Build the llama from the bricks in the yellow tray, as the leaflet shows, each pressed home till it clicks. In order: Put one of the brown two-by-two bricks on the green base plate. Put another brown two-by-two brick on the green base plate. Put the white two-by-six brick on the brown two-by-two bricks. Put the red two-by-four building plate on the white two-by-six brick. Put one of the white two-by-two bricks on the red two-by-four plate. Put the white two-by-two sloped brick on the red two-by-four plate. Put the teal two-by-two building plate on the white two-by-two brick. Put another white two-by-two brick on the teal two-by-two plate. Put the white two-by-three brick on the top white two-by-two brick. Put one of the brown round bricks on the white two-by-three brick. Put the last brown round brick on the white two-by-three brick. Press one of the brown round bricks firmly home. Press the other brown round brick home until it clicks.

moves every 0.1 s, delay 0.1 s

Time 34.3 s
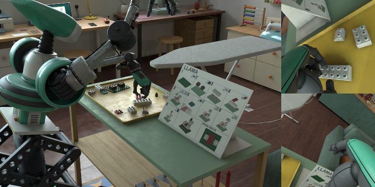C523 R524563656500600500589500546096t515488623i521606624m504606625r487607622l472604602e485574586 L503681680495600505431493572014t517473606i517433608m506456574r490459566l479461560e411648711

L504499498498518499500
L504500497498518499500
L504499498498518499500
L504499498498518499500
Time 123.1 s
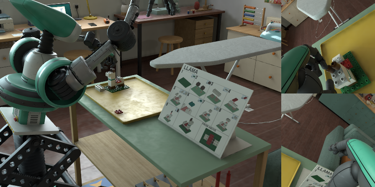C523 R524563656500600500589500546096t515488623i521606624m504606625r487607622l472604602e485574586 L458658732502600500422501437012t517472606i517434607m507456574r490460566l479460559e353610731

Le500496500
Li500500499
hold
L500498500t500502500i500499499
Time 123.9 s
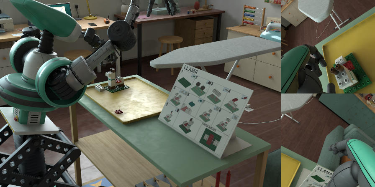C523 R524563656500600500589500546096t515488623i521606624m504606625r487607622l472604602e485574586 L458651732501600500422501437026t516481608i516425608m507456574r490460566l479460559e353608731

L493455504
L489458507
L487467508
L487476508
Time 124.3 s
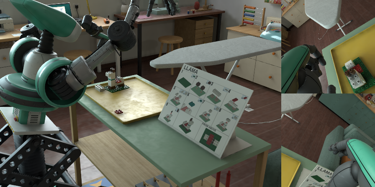C523 R524563656500600500589500546096t515488623i521606624m504606625r487607622l472604602e485574586 L455633734501600500422501437029t516483607i516423608m507456574r490460566l479460559e352605730

L491487505500500500500
hold
L500500500
hold
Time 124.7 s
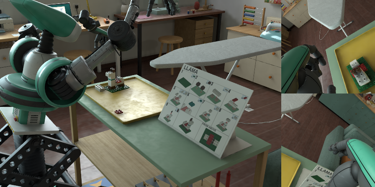C523 R524563656500600500589500546096t515488623i521606624m504606625r487607622l472604602e485574586 L452629736502600500422501437029t516483607i516423608m507456574r490460566l479460559e350605730

hold
hold
hold
hold
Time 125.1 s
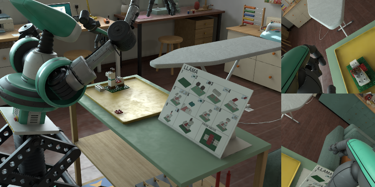C523 R524563656500600500589500546096t515488623i521606624m504606625r487607622l472604602e485574586 L452629736502600500422501437029t516483607i516423608m507456574r490460566l479460559e350605730

hold
hold
hold
hold
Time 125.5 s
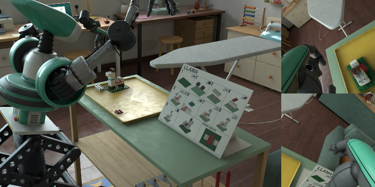C523 R524563656500600500589500546096t515488623i521606624m504606625r487607622l472604602e485574586 L452629736501600500422501437029t516483607i516423608m507456574r490460566l479460559e350605730

done
